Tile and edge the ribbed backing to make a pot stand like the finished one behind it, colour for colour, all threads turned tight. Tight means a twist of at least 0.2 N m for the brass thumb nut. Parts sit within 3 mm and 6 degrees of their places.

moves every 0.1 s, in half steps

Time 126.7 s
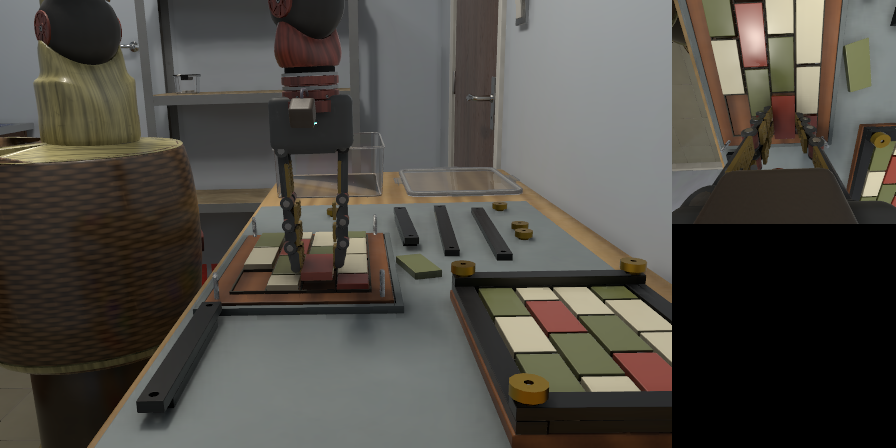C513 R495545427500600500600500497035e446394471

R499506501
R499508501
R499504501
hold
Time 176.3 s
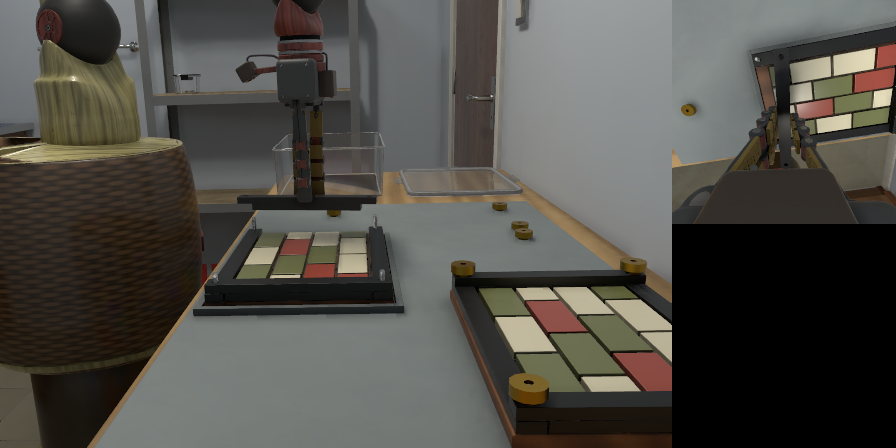C513 R491535475500600499488499401020e436380499

R508524541503480500500
R503518520503490500500
R500510506
R497504500
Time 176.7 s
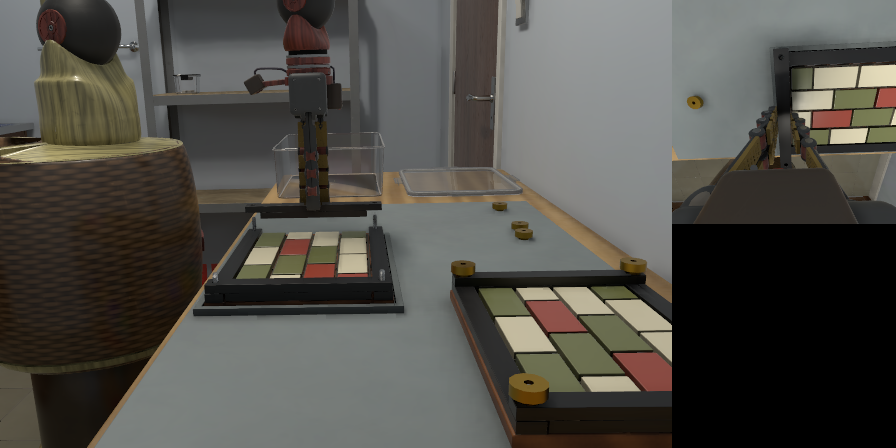C513 R492539480500600500497500400020e439381499

R497500500
hold
hold
R499500501
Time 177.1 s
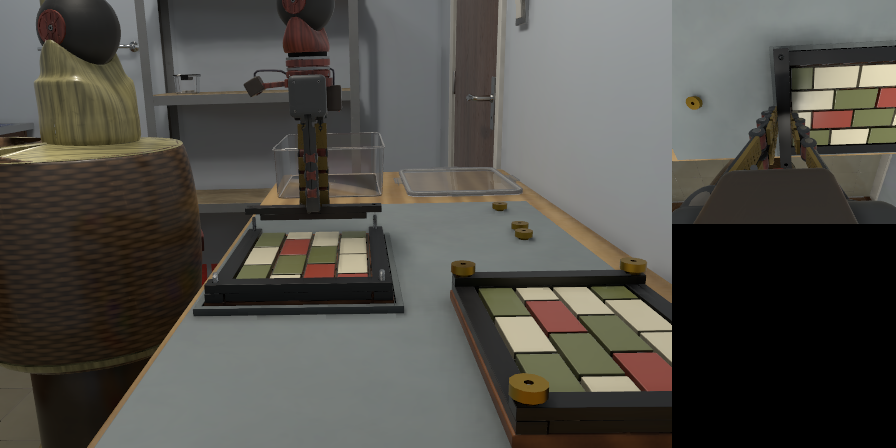C513 R492540480500600500497500400020e440382499

R499504501
R497506500
R499504499
R497504500499500499500
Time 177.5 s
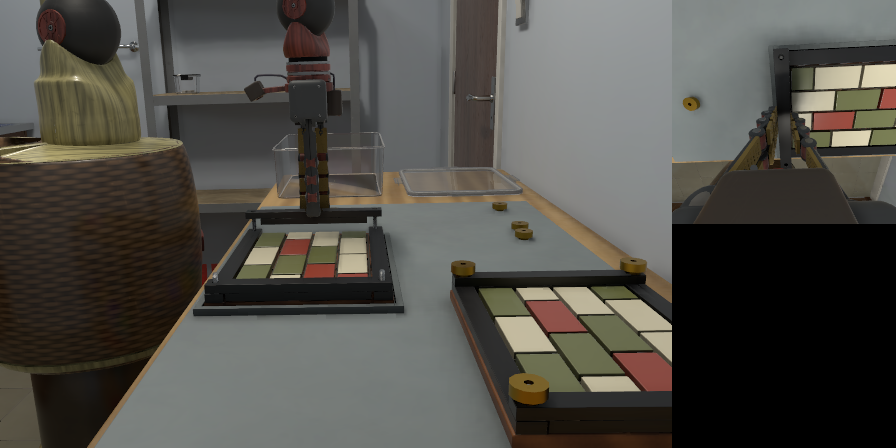C513 R492541480500600500497500400020e441383499

R499506501
hold
hold
hold
hold
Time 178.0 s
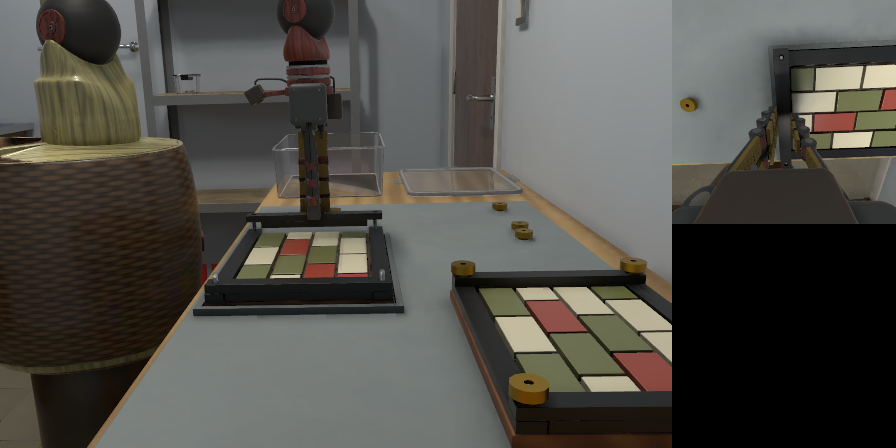C513 R492543480500600500497500400020e442383499

R497508500
R497518500
R499520501
R499510501
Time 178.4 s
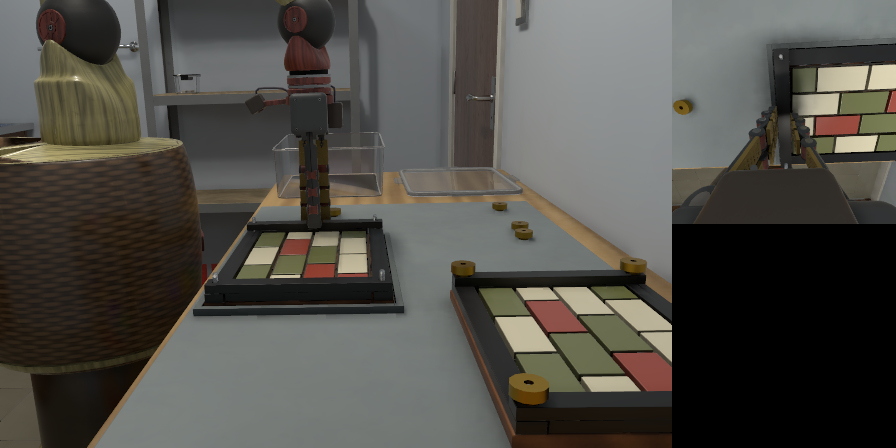C513 R492546480500600500497500400020e444385498

hold
hold
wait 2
R499498501500500500510
R499498501500500500509
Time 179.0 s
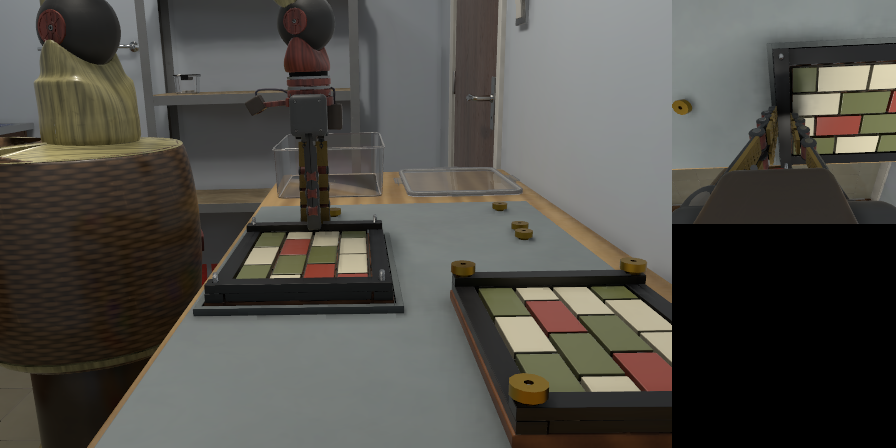C513 R492546480500600500497500400020e445385498

hold
hold
hold
hold
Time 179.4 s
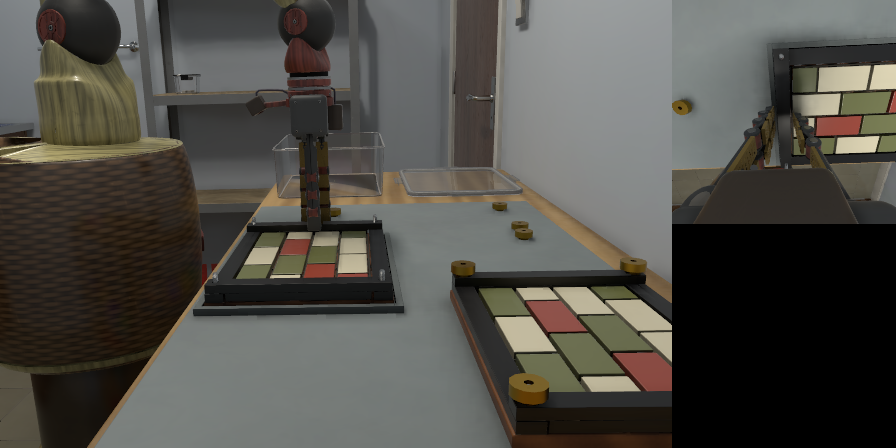C513 R492547480500600500497500400029e445385497

hold
hold
R497478503500502500513
R499460513500506500500
R506452544500516500500
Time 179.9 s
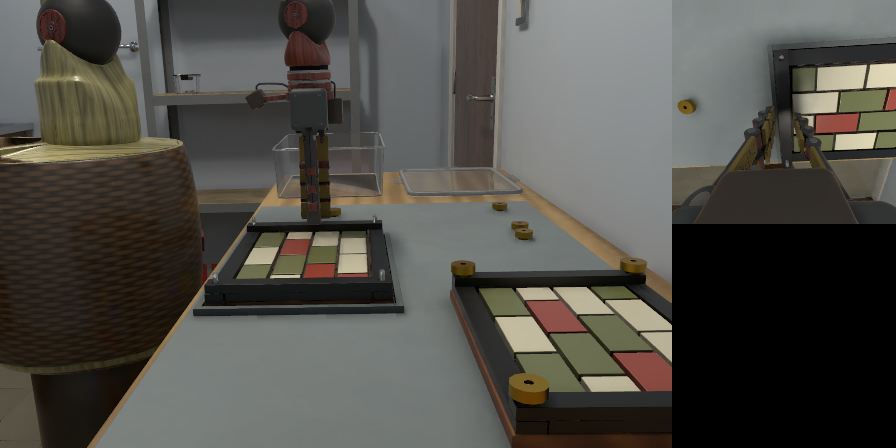C513 R493543481500600500495500400029e442383499

R508460576500526500500
R513470600500532500500
R516482608501534499500
R516494611503534500500
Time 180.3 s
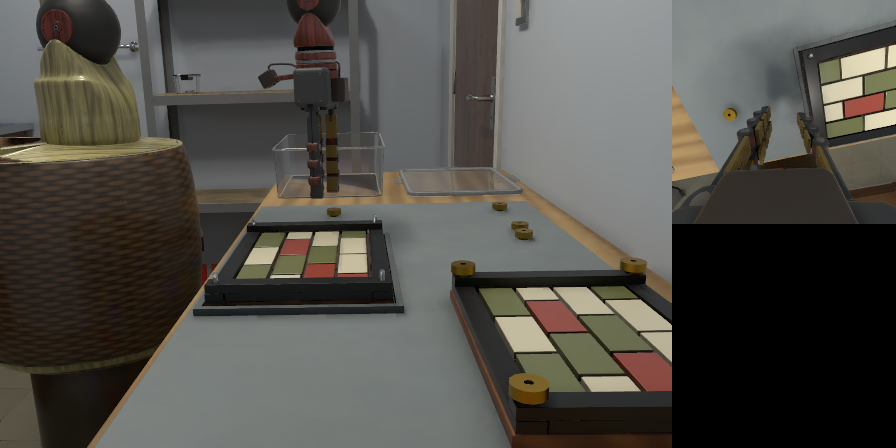C513 R495537499500600499475499403042e439380508

R515502610503532500500
R513514603503532500500
R513522592503530500500
R508530565503522500500
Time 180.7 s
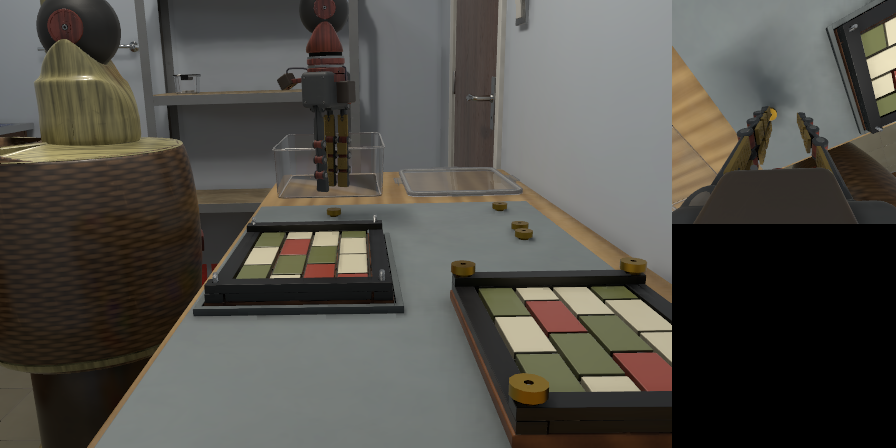C513 R498540519500600499454499411042e443382517

R504532537503514500500
R500524514504508498500
R499512501
R497504497501500499500
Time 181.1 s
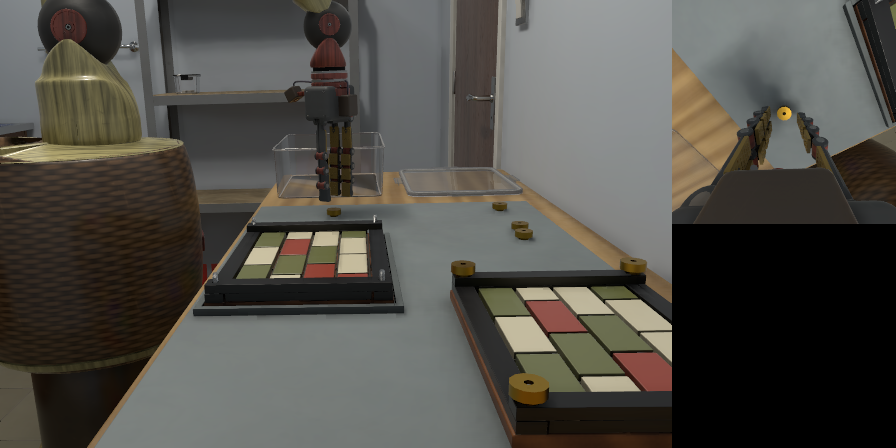C513 R499545524500600500448500415042e447385519

hold
hold
hold
hold
R499498499
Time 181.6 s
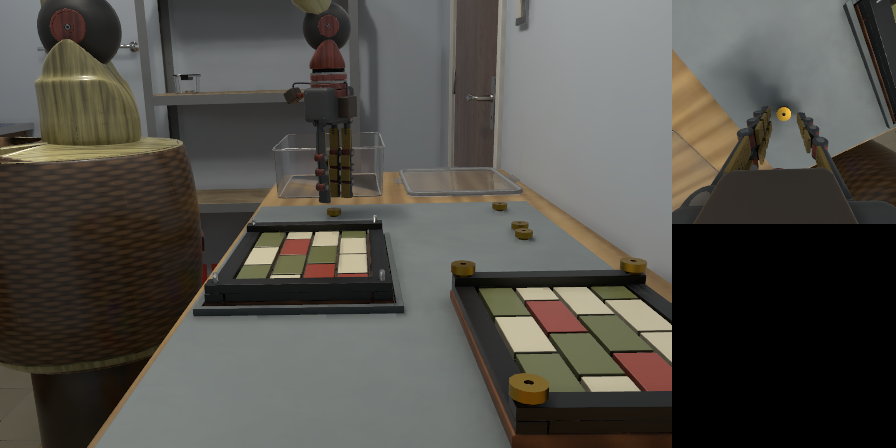C513 R499545524500600500448500415042e447385519

R498498496
hold
hold
hold
R499508499
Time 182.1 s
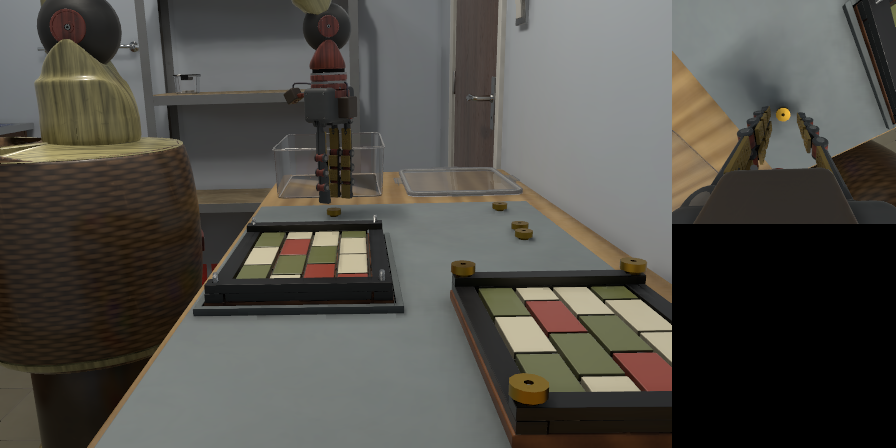C513 R499545524500600500448500415042e447385519

R500520500
R499526499
R500524500
R499516499
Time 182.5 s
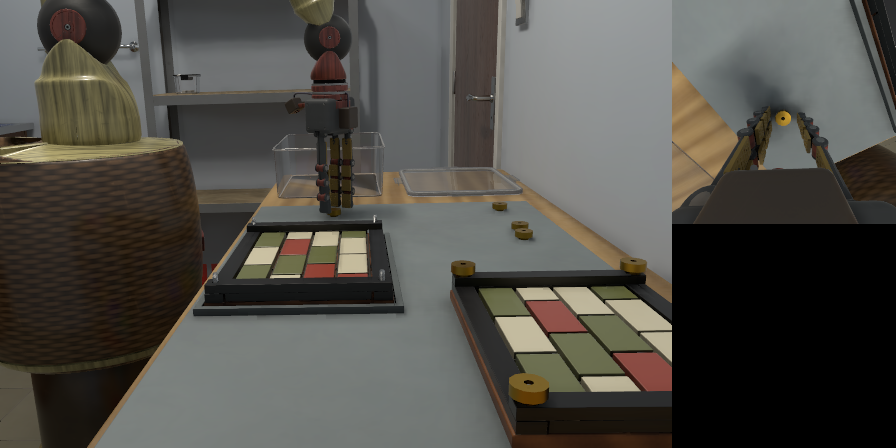C513 R499550524500600500448500415042e451388520

R497508500
R499502499
hold
R499498499
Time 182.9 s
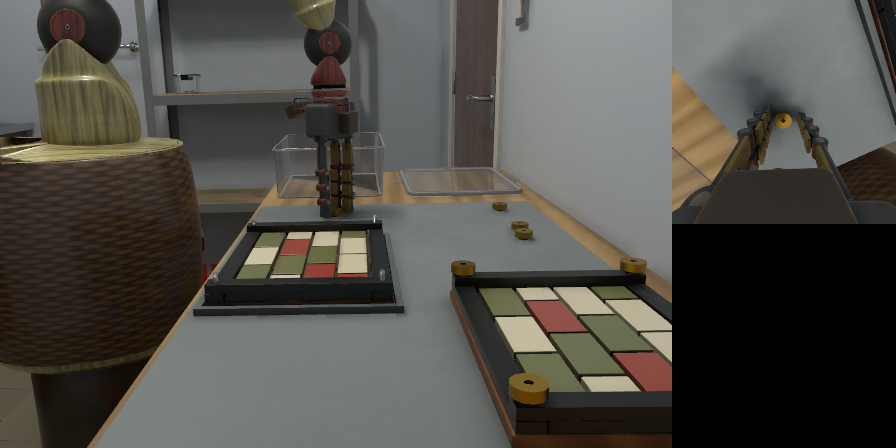C513 R499552524500600500448500415042e452389520

R499498499500500500471
hold
hold
R497496500
hold
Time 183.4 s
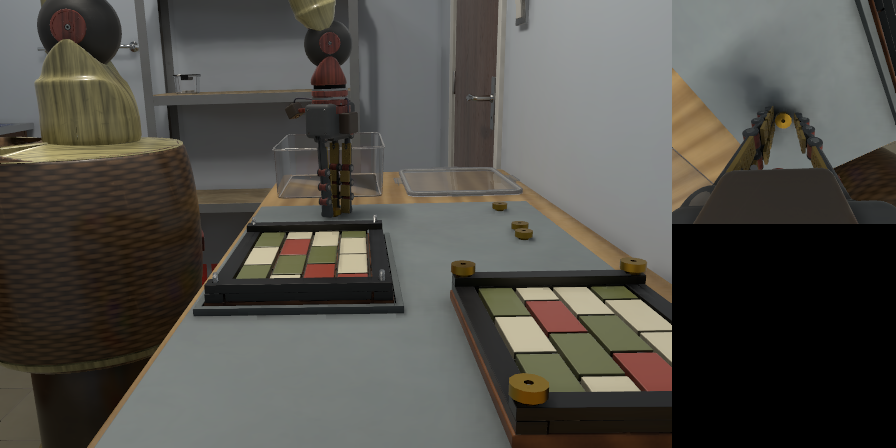C513 R499552524500600500448500415028e452389520

hold
hold
hold
hold
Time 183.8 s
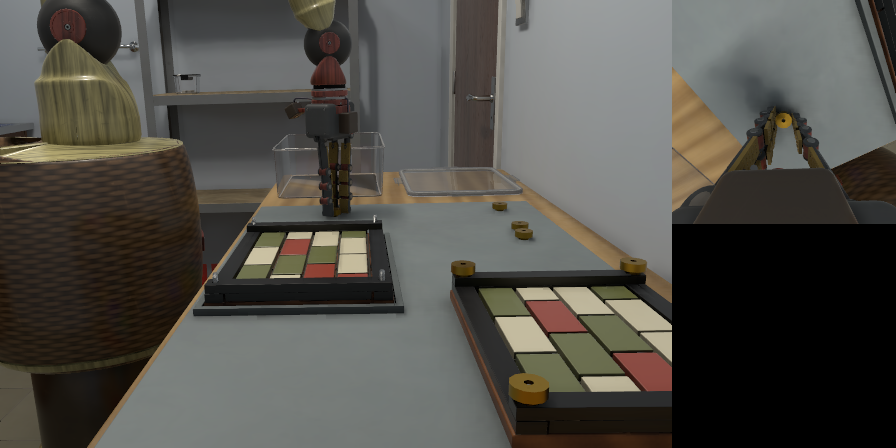C513 R499552524500600500448500415024e452389520

hold
hold
hold
R500480497
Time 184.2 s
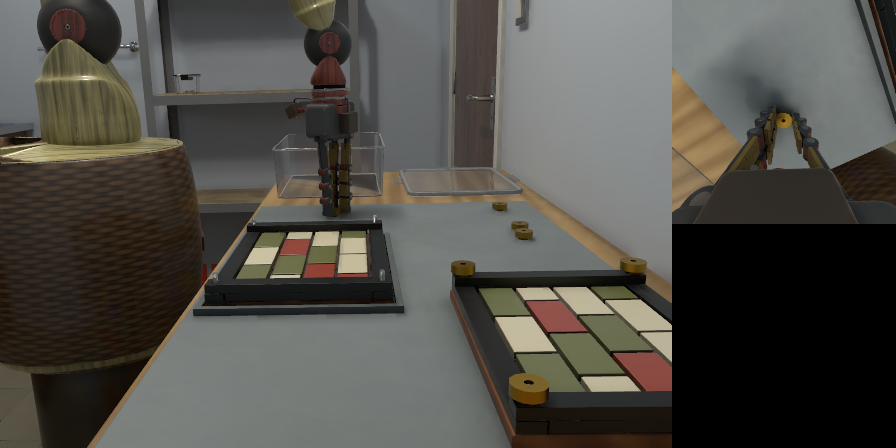C513 R499552524500600500448500415024e452389520

R501460493
R505438477
R511428459500502500500
R521432434
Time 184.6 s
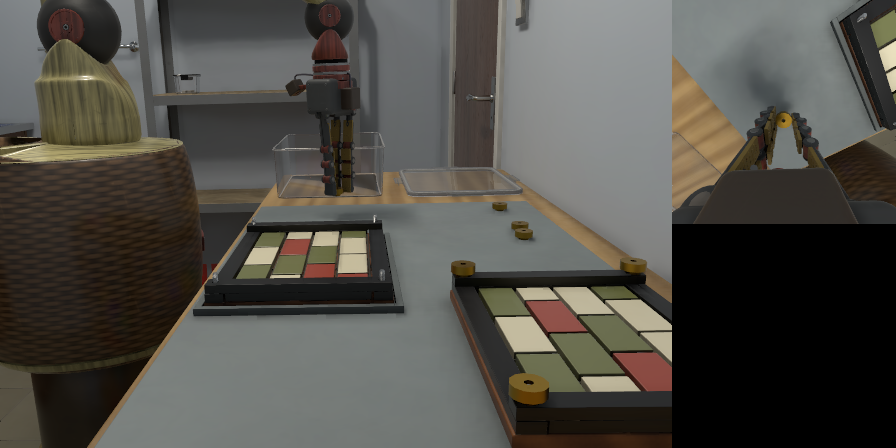C513 R501542520500600500448500415024e445383517

R527446416499502501500
R531464403499502501500
R534474400
R534486397497502500500
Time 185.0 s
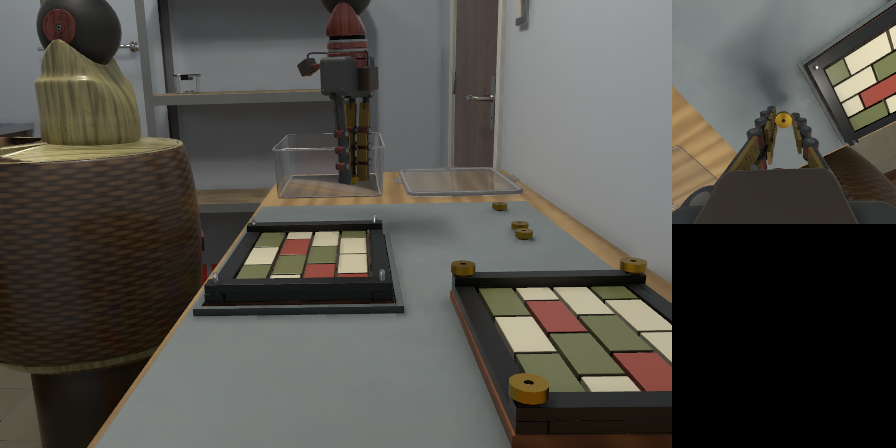C513 R508533499500600501447501415024e443381509

R534496400
R531508406499502499500
R527520416499502499500
R518526440497502500500
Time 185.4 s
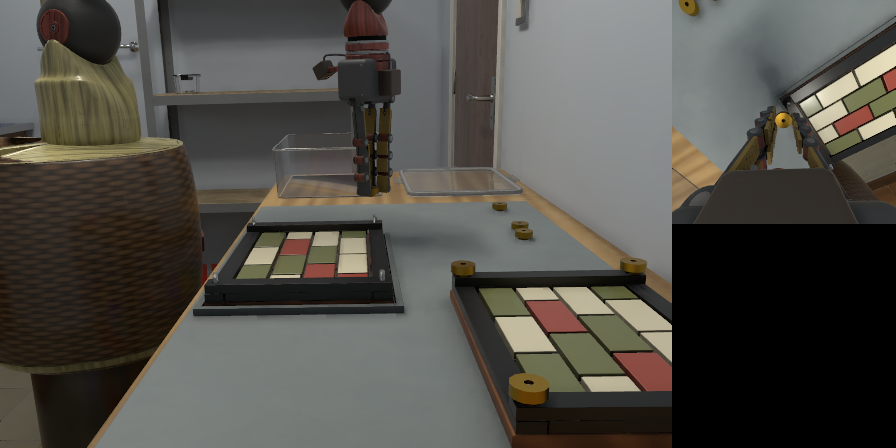C513 R514535483500600501445501416024e449385500

R509528467
R501522490
R497514500
hold
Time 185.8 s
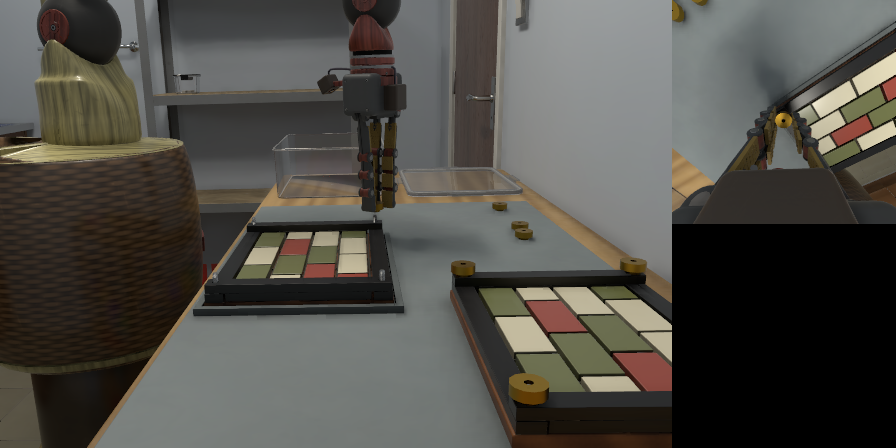C513 R515540479500600500445500416024e453388498

R497500500
hold
hold
hold
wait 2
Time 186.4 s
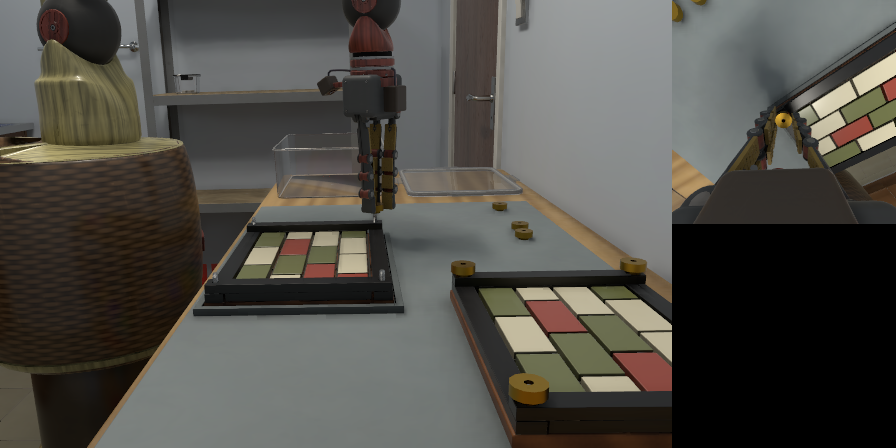C513 R515540478500600500445500416024e453388498

hold
R497496503
hold
R497496503
R497496503
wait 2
R497498500
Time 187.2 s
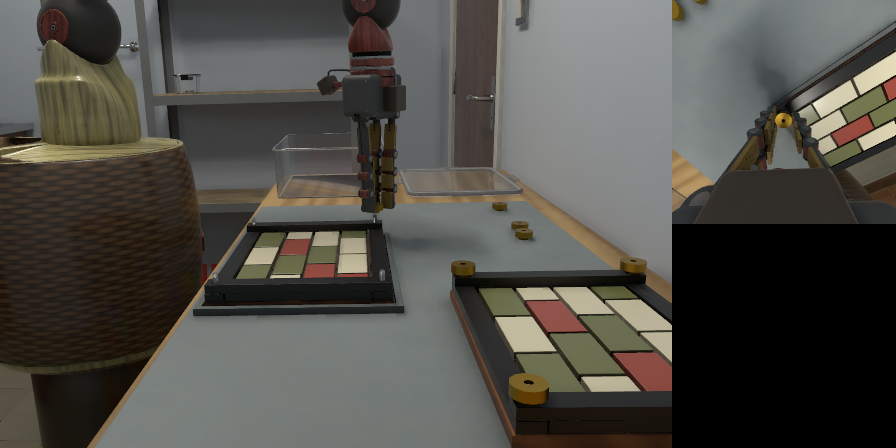C513 R515540479500600500445500416024e453388498

R497502500
R499506501
R499506501
hold
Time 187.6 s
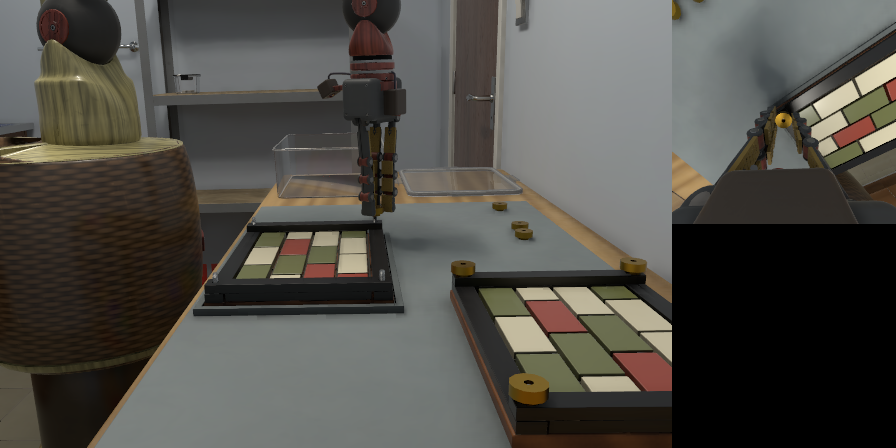C513 R515542479500600500445500416024e454389498

hold
R496498502
hold
hold
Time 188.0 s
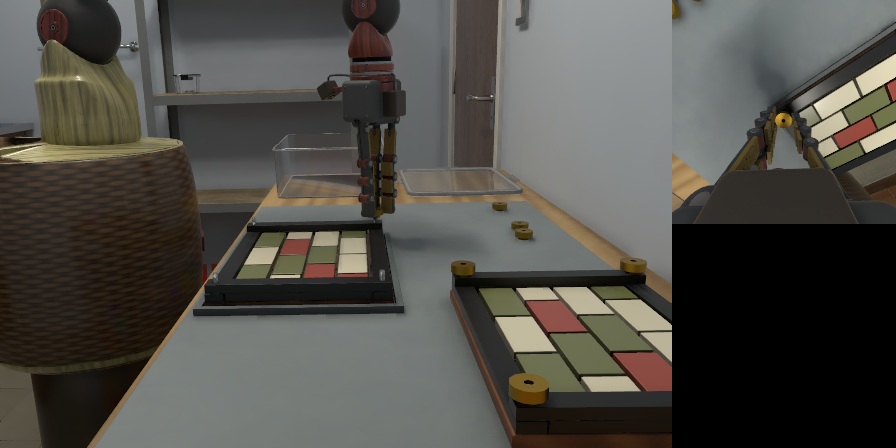C513 R515542479500600500445500416024e454389497

R499498501
R499502501
R499504501
R497502500
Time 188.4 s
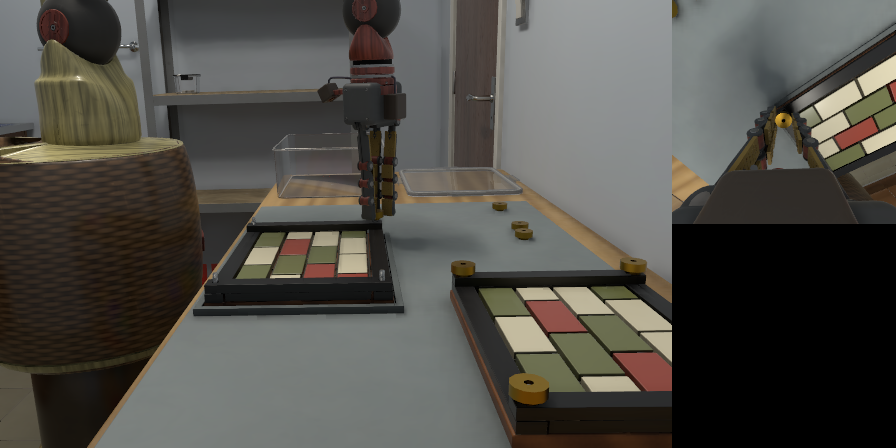C513 R515543479500600500445500416024e455390497

R497500500
R497500503500508500500
R497500503500542500500
R497500503501580499500
R497500503501602499500
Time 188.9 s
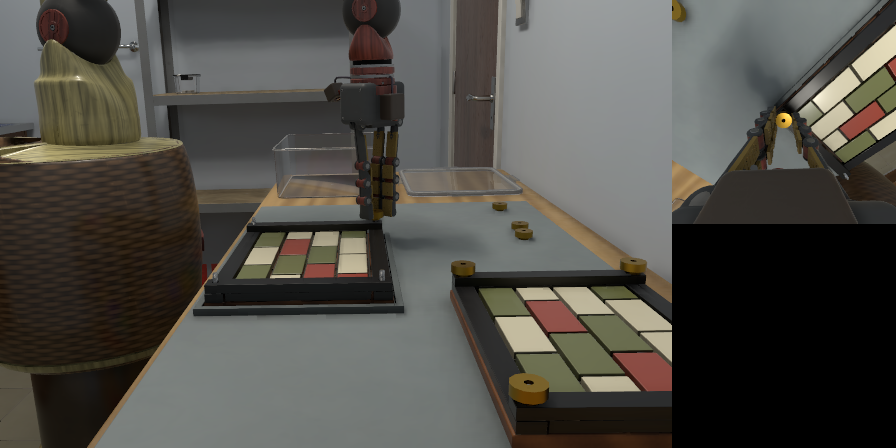C513 R515543479500600500424500434024e455390497

R497500503501608499500
R499500501501608499500
R499500501501608499500
R499500501501608499500
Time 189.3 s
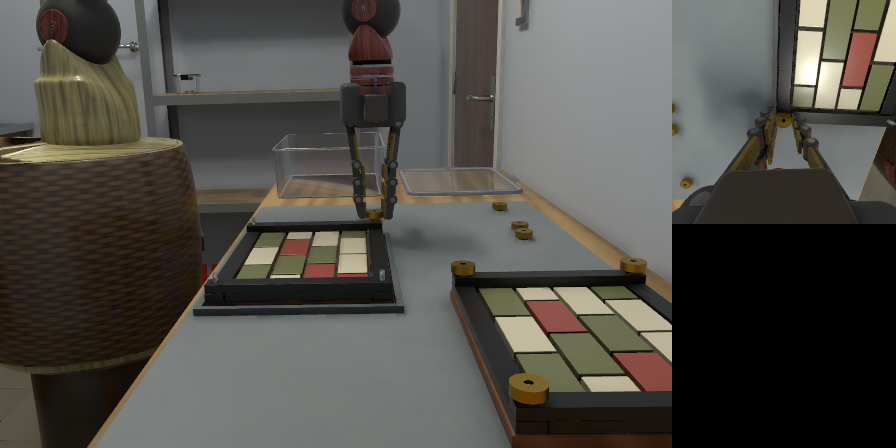C513 R515543479500600500400500504024e455390497

R499500501501608499500
R499500501501608499500
R499500501501610499500
R499500501499610499500
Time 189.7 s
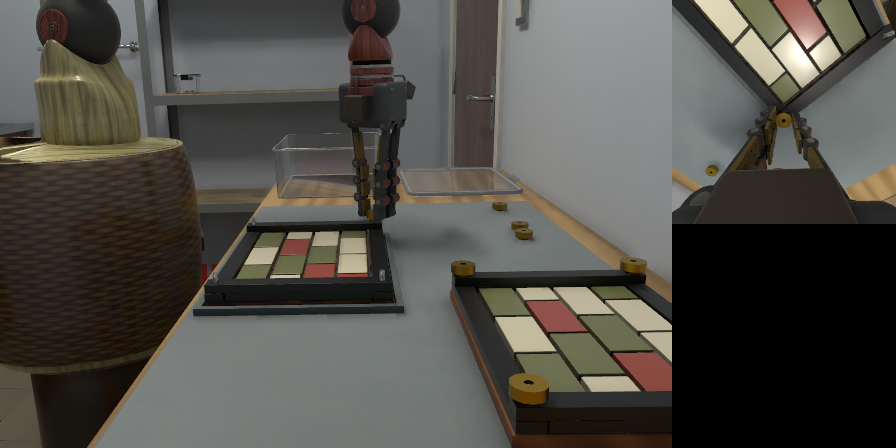C513 R515543479500600500430499571024e455390497

R500500500500608500500
R500500500500608500500
R499500499500602497510
R499500499500566497509
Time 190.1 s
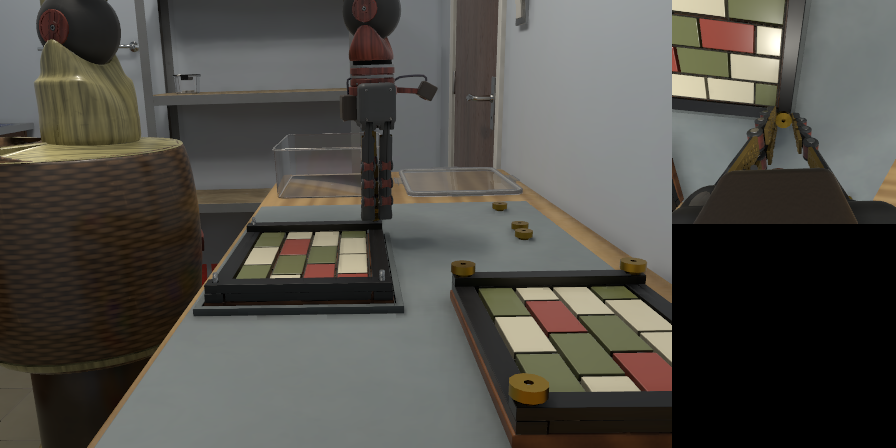C513 R515543479500600500496500600024e455390497

R499500499500528500500
Re514496500
hold
hold
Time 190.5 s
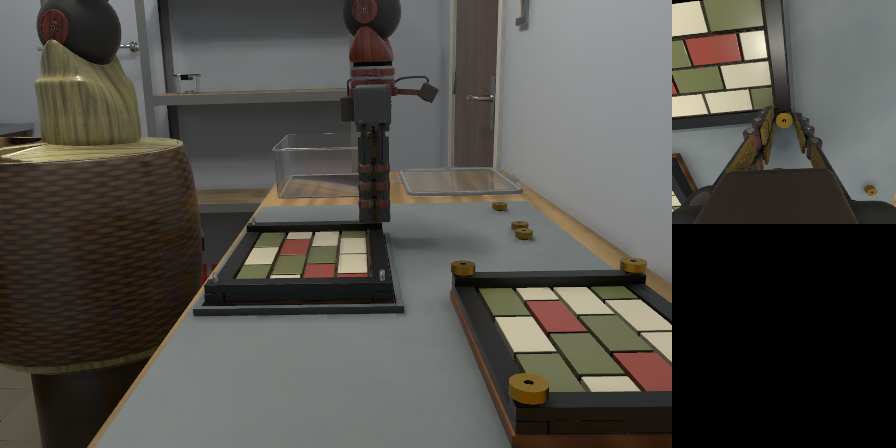C513 R516544479500600500509500600033e456390497

hold
hold
R497496503
hold
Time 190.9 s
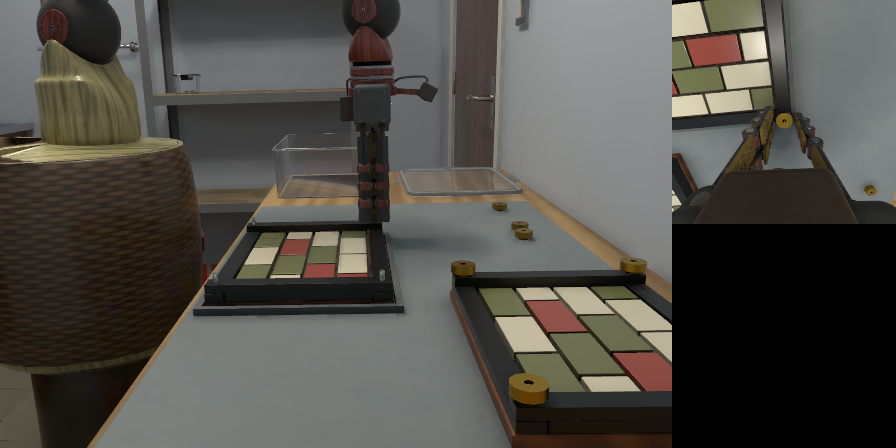C513 R515544479500600500509500600033e456389497

hold
R497496500500454500500
R497496500499408499500
R497496500499384499500
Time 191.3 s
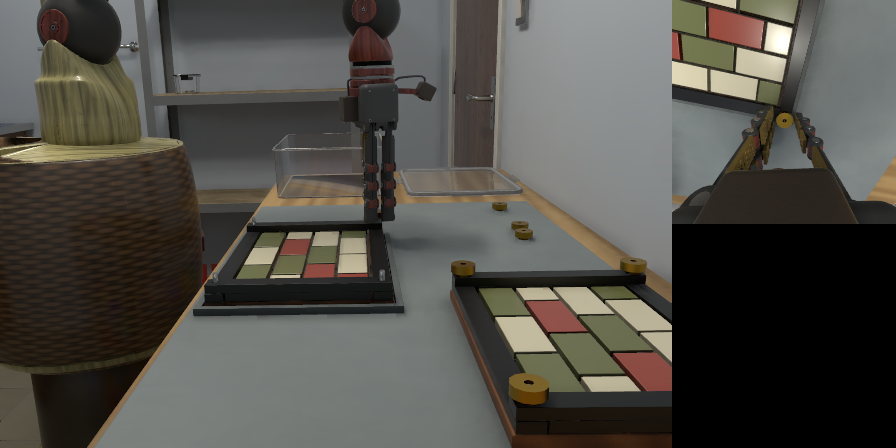C513 R515543479500600500478500598033e456389497

R497496503500382500500
R499496501500382500500
R499498501500382500500
R497498500499382499500
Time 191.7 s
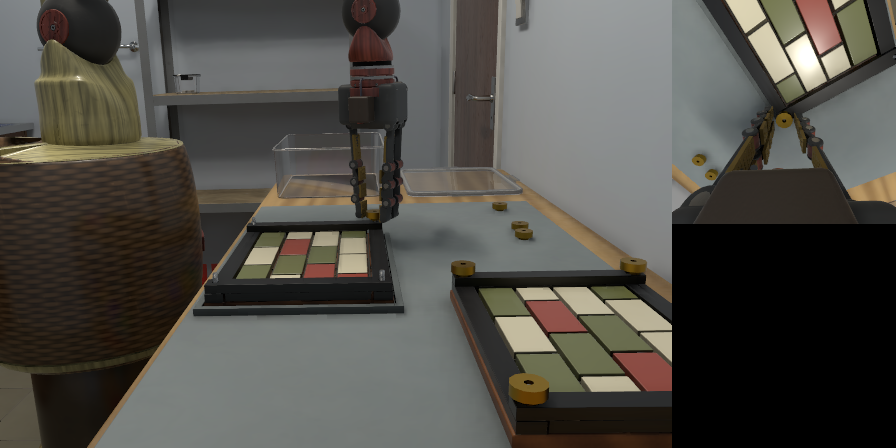C513 R515544479500600500408500540033e456389497

R496496502497382500500
R496496502499382501500
R499496501500382500500
R500496500500384500500
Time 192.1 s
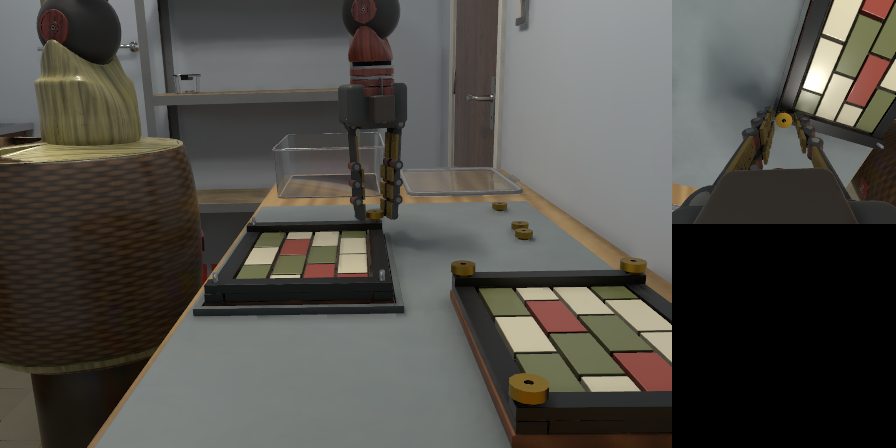C513 R515543479500600500409500459033e456390497

R497496500500384500500
R496496502497382500500
R496498502499382499500
R499496501500382500500
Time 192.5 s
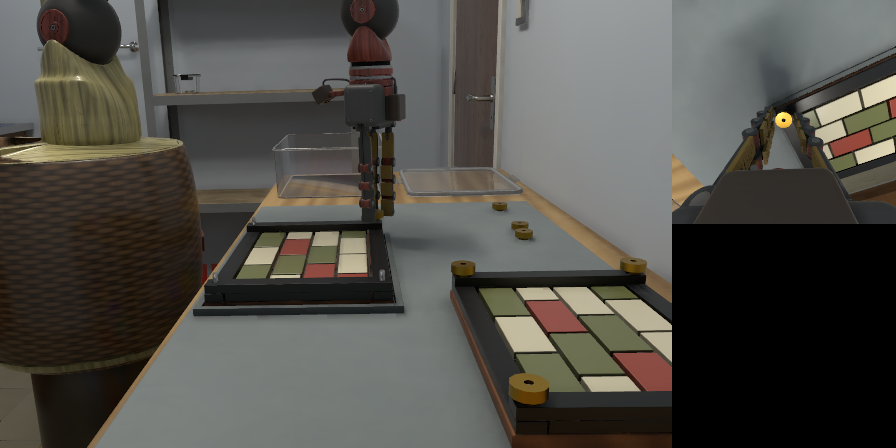C513 R515544479500600500458500409033e455389497

R500496500500382500500
R500496500497382500500
R496498502497382500500
R497496503500382500500
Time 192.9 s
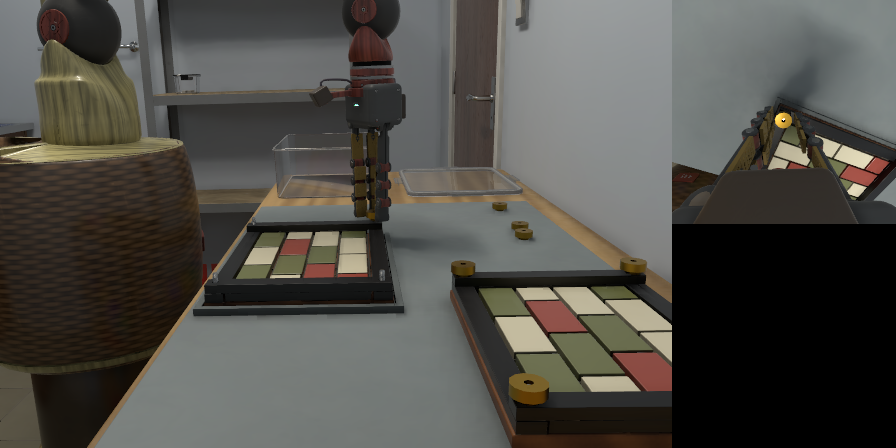C513 R515544479500600500539500408033e455390497

R497496503500382500500
R497496500499384499500
R497498500499382499500
R499496501499382501500
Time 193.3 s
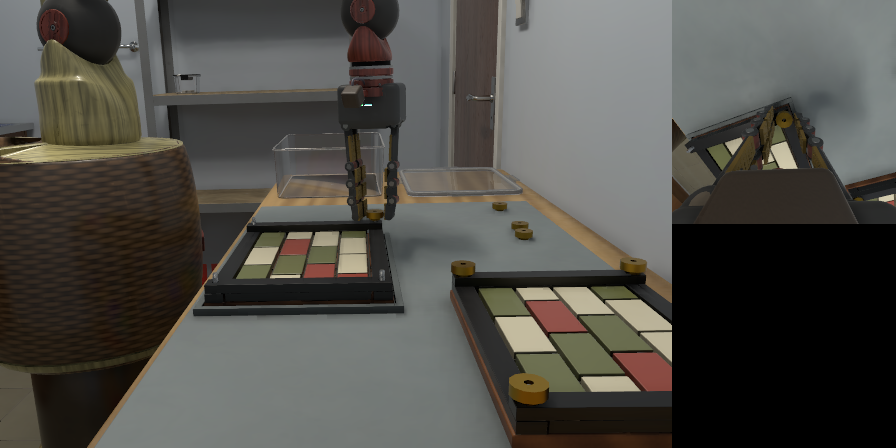C513 R515544479500600500597500477033e455390497

R499496501499382501500
R499496501499382499500
R496498502499384499500
R496496502500384500500
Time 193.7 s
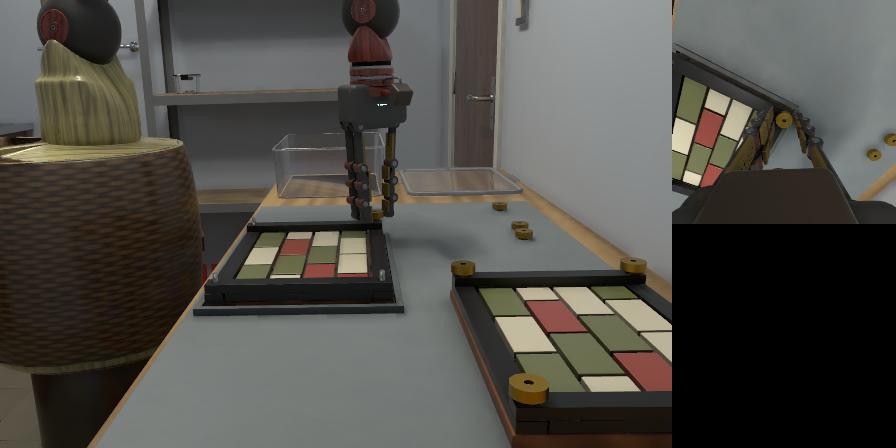C513 R515544479500600500583500556033e455390497

R499496501500390500500
R500496500500428500500
R497498500500470500500
hold
